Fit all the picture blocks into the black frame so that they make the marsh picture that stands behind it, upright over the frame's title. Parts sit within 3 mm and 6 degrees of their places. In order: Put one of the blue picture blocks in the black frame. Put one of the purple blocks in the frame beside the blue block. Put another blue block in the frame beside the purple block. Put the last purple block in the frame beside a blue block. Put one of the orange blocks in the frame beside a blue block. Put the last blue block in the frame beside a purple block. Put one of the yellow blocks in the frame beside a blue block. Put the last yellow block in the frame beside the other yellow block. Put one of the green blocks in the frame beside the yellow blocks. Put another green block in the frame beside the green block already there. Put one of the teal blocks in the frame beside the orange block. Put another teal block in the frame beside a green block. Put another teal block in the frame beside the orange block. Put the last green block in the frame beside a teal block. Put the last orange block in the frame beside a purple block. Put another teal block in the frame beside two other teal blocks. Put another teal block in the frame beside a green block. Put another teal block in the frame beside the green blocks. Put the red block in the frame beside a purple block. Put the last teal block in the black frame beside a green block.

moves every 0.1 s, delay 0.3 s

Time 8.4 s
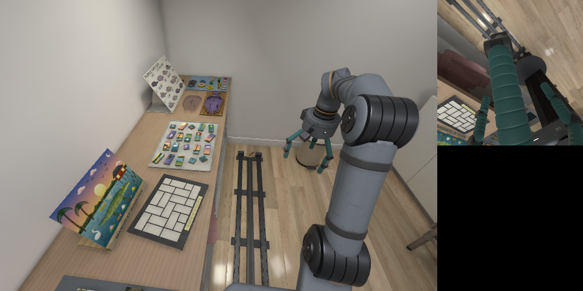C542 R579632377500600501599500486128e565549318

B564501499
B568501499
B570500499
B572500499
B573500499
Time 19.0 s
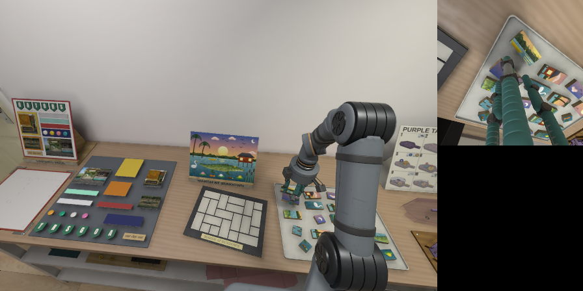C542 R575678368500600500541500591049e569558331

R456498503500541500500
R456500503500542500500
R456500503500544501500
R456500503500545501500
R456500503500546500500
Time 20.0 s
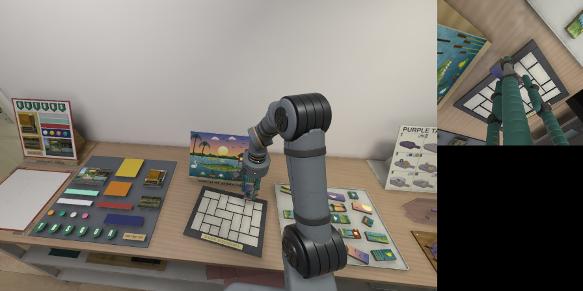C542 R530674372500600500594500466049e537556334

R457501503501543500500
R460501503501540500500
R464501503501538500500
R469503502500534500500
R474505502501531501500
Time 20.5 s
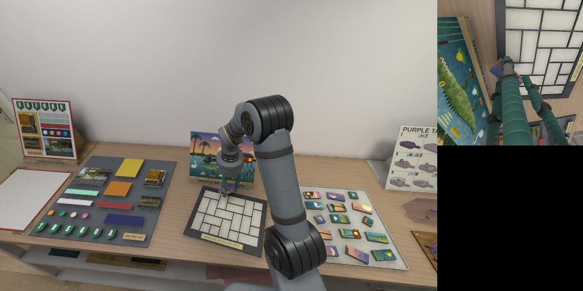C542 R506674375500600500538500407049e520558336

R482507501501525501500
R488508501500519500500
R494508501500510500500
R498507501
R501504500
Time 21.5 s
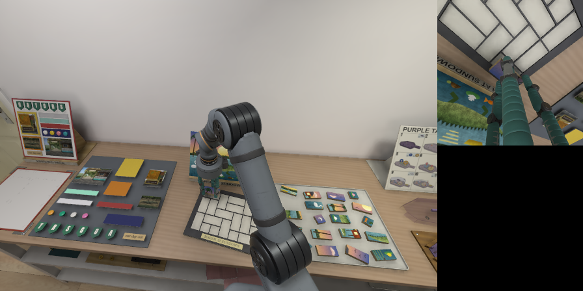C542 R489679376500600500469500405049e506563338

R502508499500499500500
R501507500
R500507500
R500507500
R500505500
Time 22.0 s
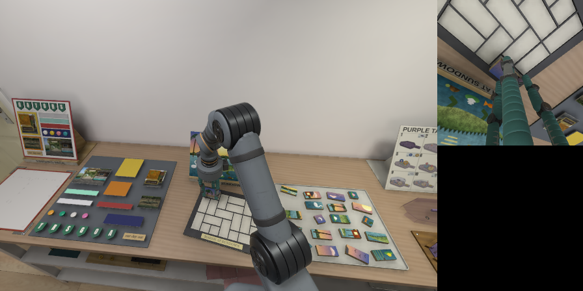C542 R490682376500600500470500405049e506564339

R500503500500500500510
R500501500500500500506
hold
hold
hold
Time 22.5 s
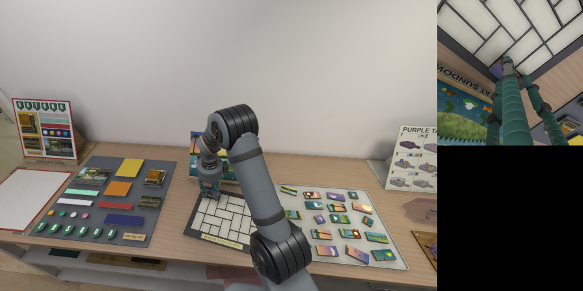C542 R490685376500600500470500405051e505566340

hold
R500493499
R502486498500500500503
R514483492500499500500
R528485484
R542489477500498500500
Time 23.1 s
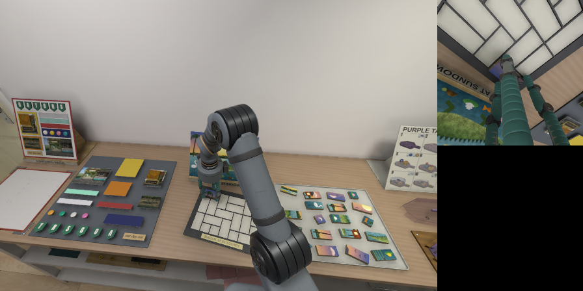C542 R490684376500600500470500405056e505565340

R551494472499497500500
R555498469499497500500
R555500469499497500500
R555500469499497499500
R553500470499497499500
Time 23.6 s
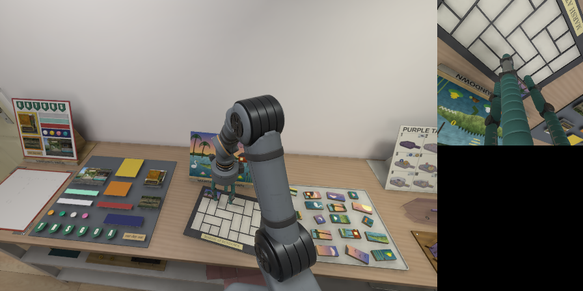C542 R506677366500600501473500404059e517555332

R540500477499497500500
R528500484e523497494
R521500489499499499500e521498495
R521500489499499499500e524500493
R521500488500499500500e526500491
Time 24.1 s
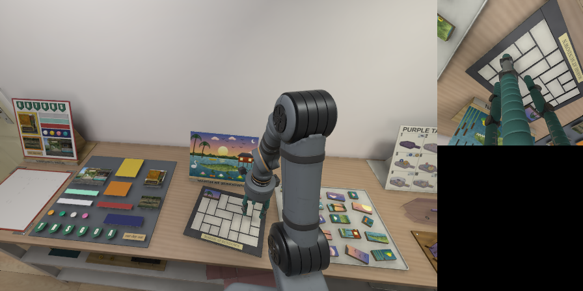C542 R533677350499600501478501402059e536549325

R528500484500498500500e532500486
R536500480500497500500e538500481
R543500476499497500500e542501476
R549500472499497501500e545501472
R553500469500497501500e545500469
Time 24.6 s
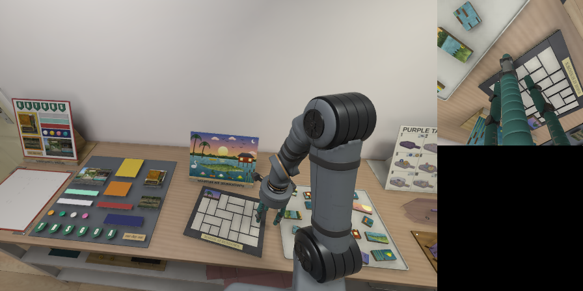C542 R546677342500600500481501402059e550548319

R555500468500497500500e543501466
R555500470500497500500e541503465
R551502472499497500500e536503468
R547503473499498500500e532506471
R538506479500498499500e524507478
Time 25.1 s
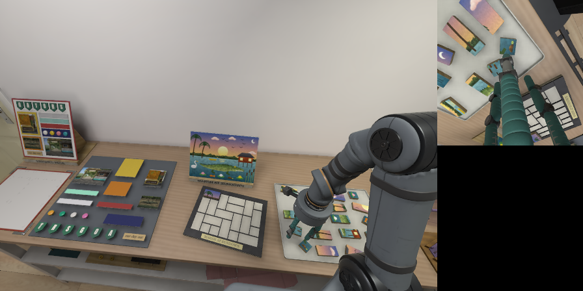C542 R571677327500600500487500401059e572548303

R528509484e517508486
R514511492500499500500e510508495
R505510498e505507502
R501506500e501503502
hold
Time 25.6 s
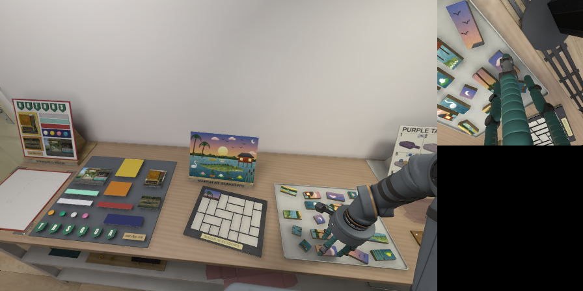C542 R593679314500600500492500400059e587552290

hold
hold
R500502501500501500504
R500504502
R500505501e501505502
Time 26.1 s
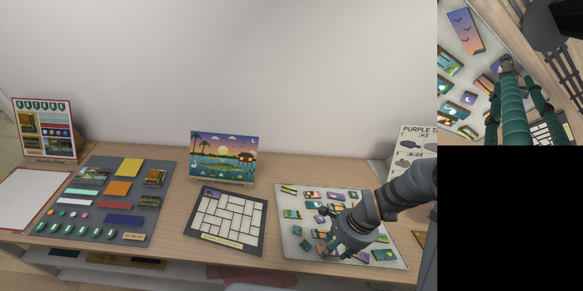C542 R595681313500600500492500400059e589553290

R500506501e501506501
R500506500e501505502
R500504500e500503500
R500502500
hold
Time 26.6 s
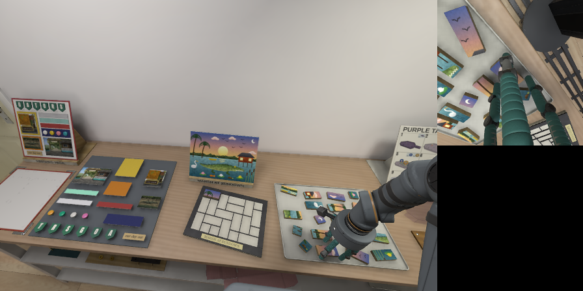C542 R595684313500600500491500400063e589556291

hold
R500500500500500500484
hold
hold
hold
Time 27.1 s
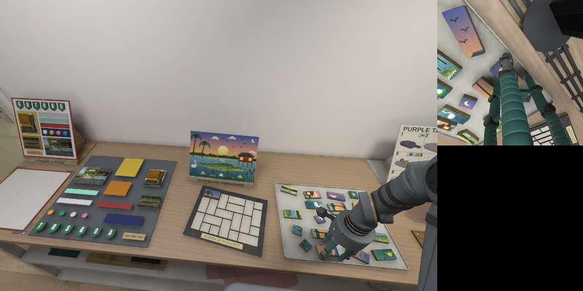C542 R595685313500600500491500400063e589556292

hold
hold
R500500500500500500496
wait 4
R500493500
R499486501500499500500
R490479505500495500500
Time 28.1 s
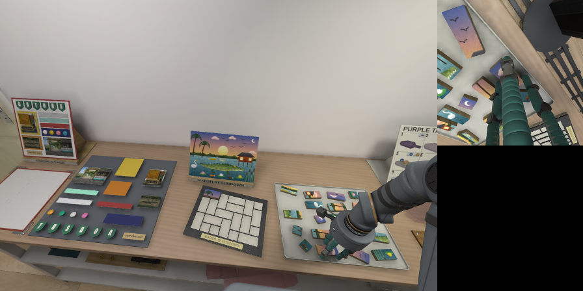C542 R595685313500600500491500400049e589556291

R479475512499490499500
R464480521499485499500
R452488528500483500500
R446495532500481501500
R444498532500479501500
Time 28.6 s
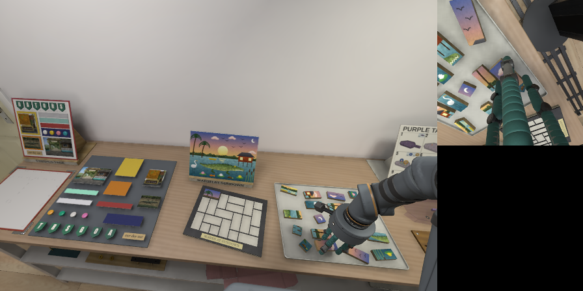C542 R590676316500600500499500400049e584551287

R444500532500477501500
R444501532500477501500
R444500532500476501500
R445500531500476501500
R445500531501476501500
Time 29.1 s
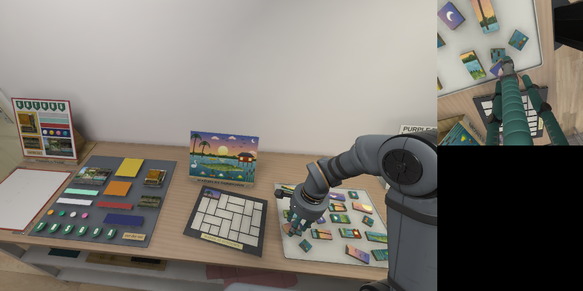C542 R563673333501600500535500406049e569551299

R445500532501476500500
R446500532501477500500e467516523
R445501532501478501500
R449502529501480501500
R454505526501482501500
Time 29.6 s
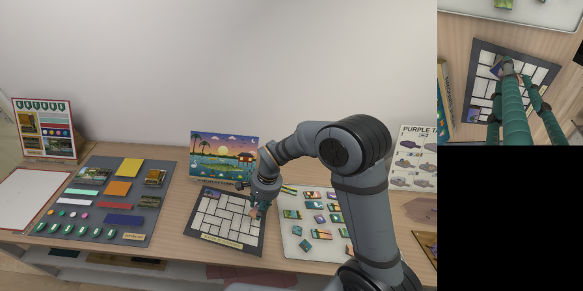C542 R533673351501600499573499431049e551556315

R464509521501484501500
R474512515501486501500
R486513509501491501500
R496511504
R500506501500499500500
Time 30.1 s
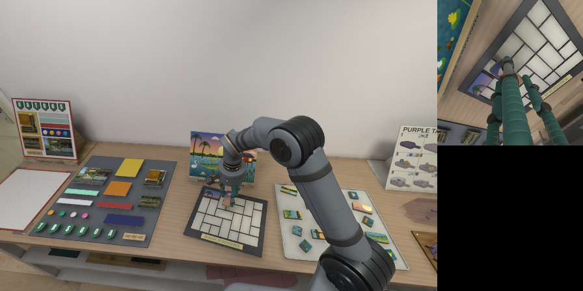C542 R508676366500600499592499462049e535566327

R501502499
hold
hold
R500503500
R500507500
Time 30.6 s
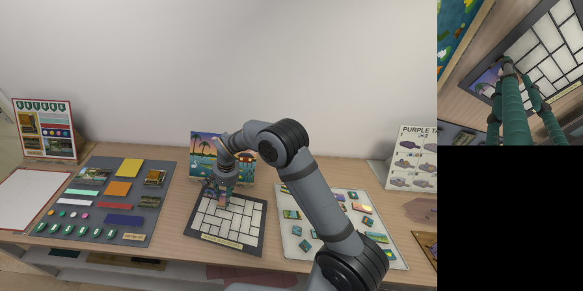C542 R504680368500600500595500470049e531570331

R500507500
R500505500
R500504499
R500503499500500500510
R500501500500500500506
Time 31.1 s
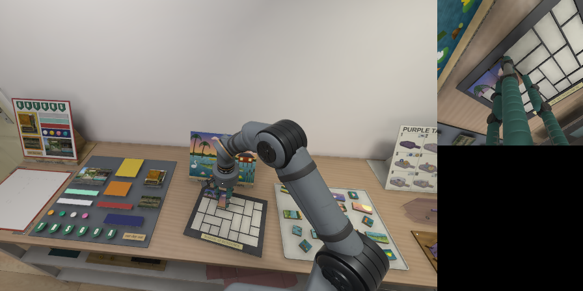C542 R504682368500600500595500470049e530571331

hold
hold
hold
hold
hold
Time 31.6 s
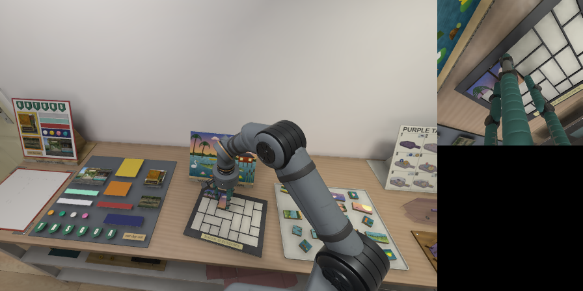C542 R504684368500600500595500470060e530572331

hold
hold
hold
R501493500
R504487500500498500503
R518485501500493500500
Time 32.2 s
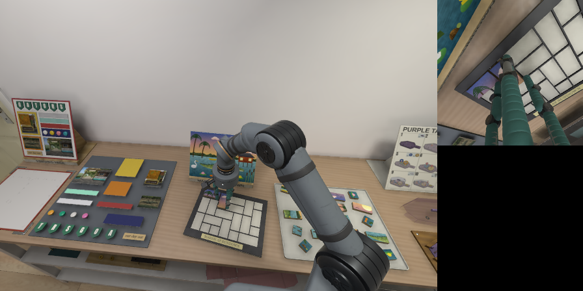C542 R504684368500600500595500470056e530572331

R534486503500489500500
R550490504500485500500
R560495504500482500500
R565499505499480500500
R565500505499478500500
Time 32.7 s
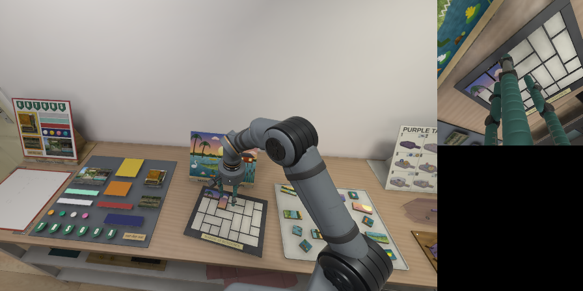C542 R512678369500600500598500479059e536567329

R564500505500477500500
R564500505500476500500
R565500505500474499500e538504497
R564500505500474499500
R564500505500474500500
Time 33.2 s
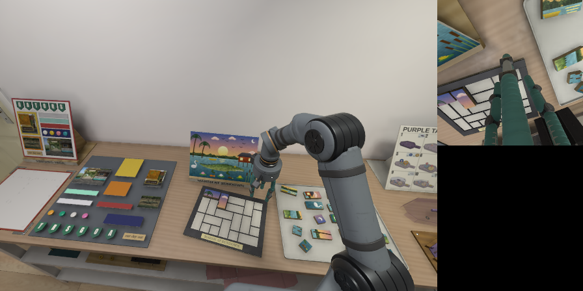C542 R549676370499600500598501521059e561563327

R563500505500474500500
R564500505500474499500
R564500504500475499500
R564501505500476499500
R564501506500476499500
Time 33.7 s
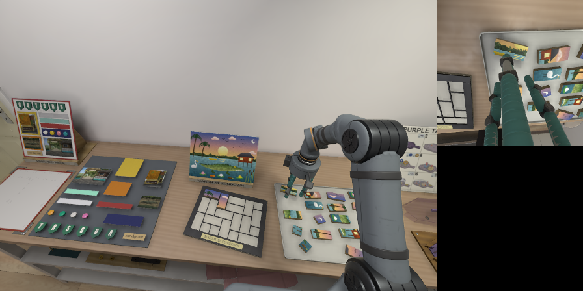C542 R581677372499600500580501561059e578566326

R559501505500478500500
R555503504500480499500
R545506504501483499500
R533509503501486499500
R519511502500491499500
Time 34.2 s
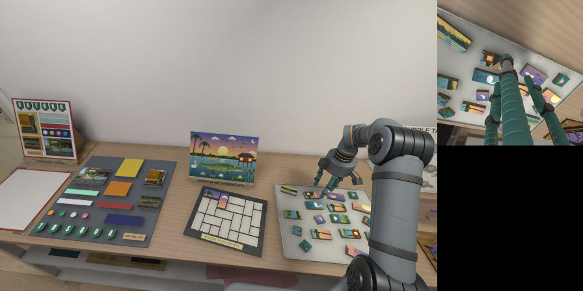C542 R615677373499600500546501589059e596573326

R507511501500495499500
R500507501
hold
hold
hold
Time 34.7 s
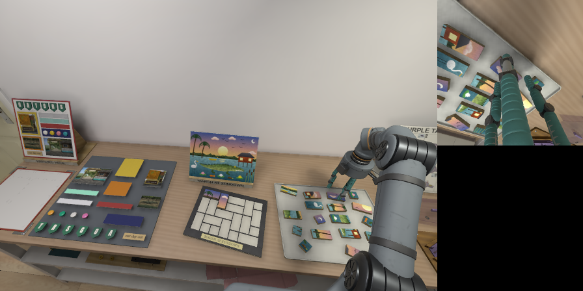C542 R630682374500600499525501597059e605581328

hold
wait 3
R500500501
hold
hold
hold
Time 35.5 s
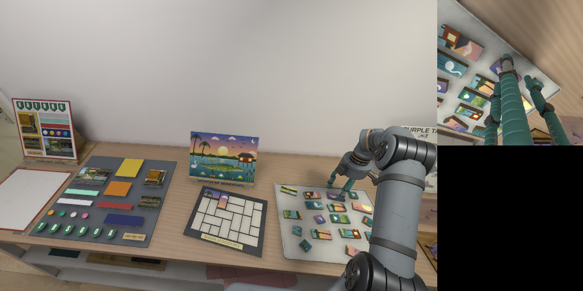C542 R630682374500600500525500597059e605581328

R500504498
R500508497
R500508498
R500506500
hold
hold
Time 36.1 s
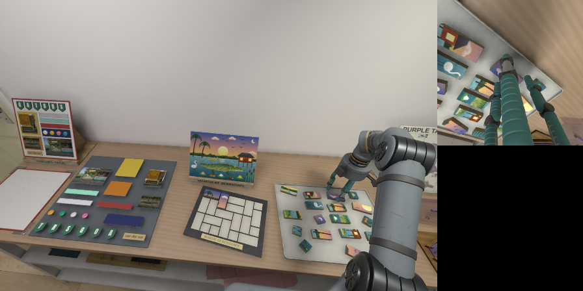C542 R630684373500600500525500597059e605581329

R501499500500500500488
hold
R500500500
hold
hold
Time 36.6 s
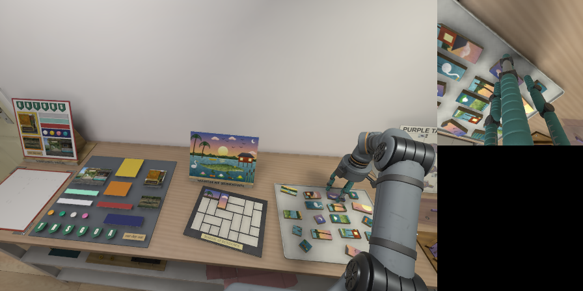C542 R630685373500600500525500597057e605582329

hold
R500495500500500500496
R499488499500502500500
R493480499500509500500
R484476498500517500500e490484492
R468479497500525500500
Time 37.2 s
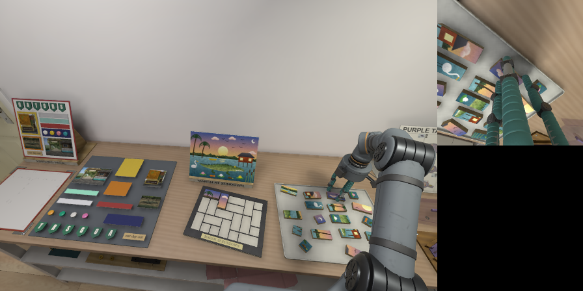C542 R630685373500600500525500597050e605582329

R455486496500530500500
R446493496499535500500
R444497496499539501500
R444499495500542501500
R444499495500543500500
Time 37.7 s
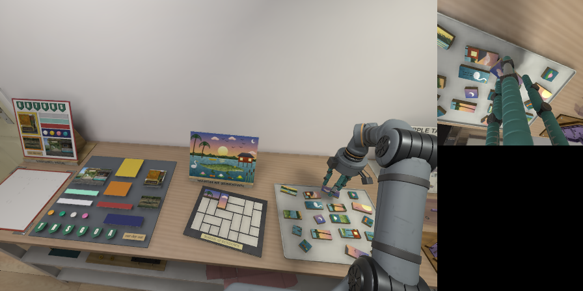C542 R617674373501600501557499582049e597572325

R443500495500545500500
R443500495500547500500
R444500495500549501500e471494498
R444500495500549501500e471497499
R445500495500548501500e471497500
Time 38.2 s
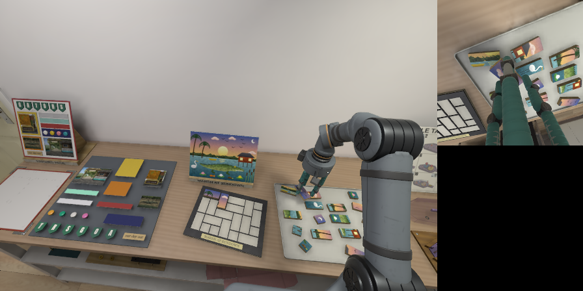C542 R587674371501600500598499518049e580564325

R444500496500548500500e469498501
R444500496500547500500
R444500495500546500500
R445500495501544500500
R446501496501541500500
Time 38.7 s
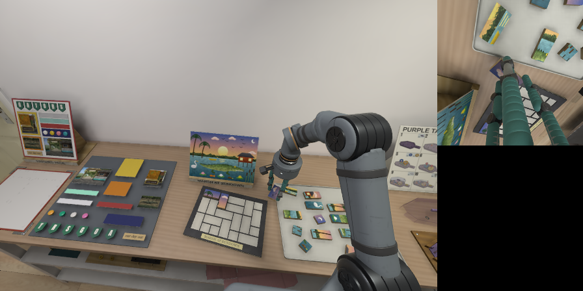C542 R557674369500600500576500435049e563562325

R450503496500538501500
R458506496500535501500
R468510498501530500500
R477512498501525500500
R488512499500516501500
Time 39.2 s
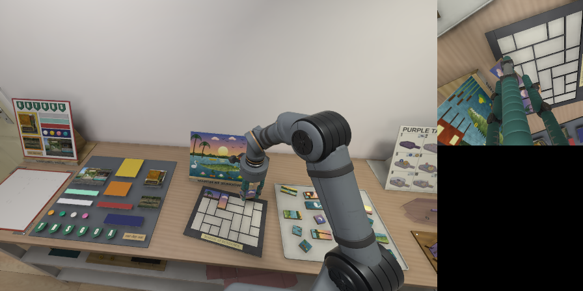C542 R527674368500600500507500400049e546563327

R497510500
R501506500
R501502500
hold
hold
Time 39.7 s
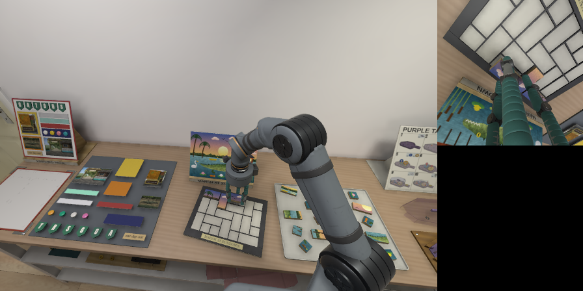C542 R517680367500600500470500405049e538566329

R500503500
R500506501
R500506501
R500505500
R500504499
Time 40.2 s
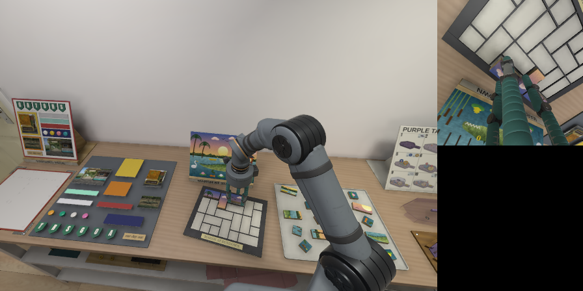C542 R517682367500600500470500405049e538567330

R500503500500500500510
R500501500500500500506
hold
hold
hold
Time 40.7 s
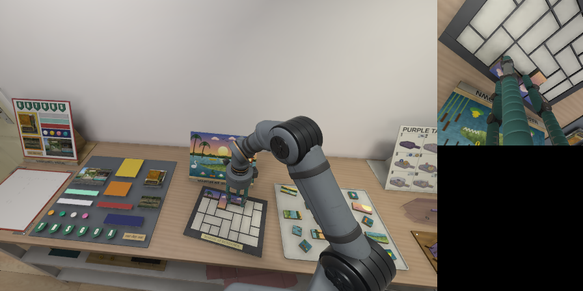C542 R517684367500600500470500405055e537569331

hold
R500494500
R503487499500500500507
R514485493500501500500
R528486486500502500500
R541491479500502500500
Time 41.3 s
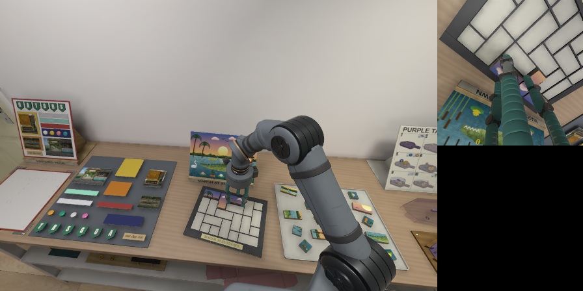C542 R517682367500600500470500405056e538568330

R550495474500503500500
R554498471499503500500
R554499471499503500500e536490476
R554500471499503499500
R555500471499504499500
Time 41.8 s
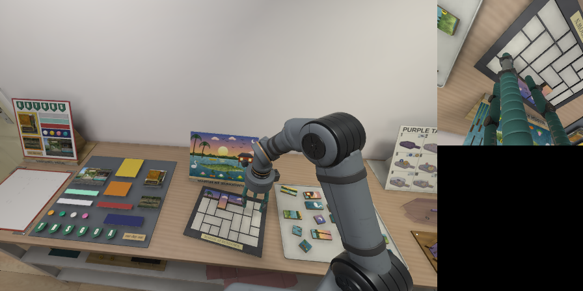C542 R536677357500600501466501406063e550560321

R555500472499504500500
R555500472500504500500
R554500471500504500500
R554500470499504499500
R554500472499504499500
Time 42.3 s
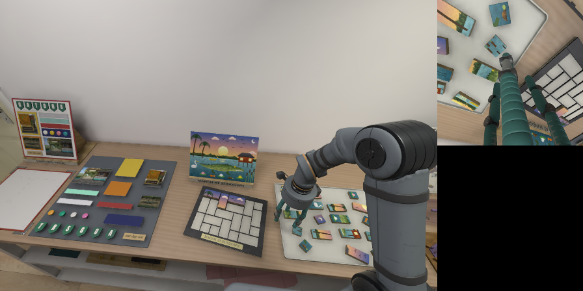C542 R565677340499600500460500408063e568555308

R554501473499504499500
R554500472500503500500
R554500471500503500500
R550501474500503499500
R544504477499503499500e524506483
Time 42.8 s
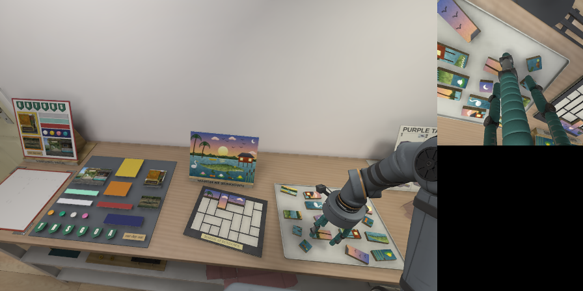C542 R594677324499600500454500411063e585552296

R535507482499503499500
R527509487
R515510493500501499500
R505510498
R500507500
